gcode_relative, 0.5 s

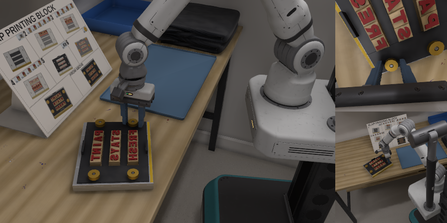R 529 206 42, 0 0 -100, 99 -16 0, 36. Camera 397 988 655, 4 -81 -59, -100 -8 5

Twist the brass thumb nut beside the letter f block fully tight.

G91 G1 X-1.2 Y-1.2 Z41.3
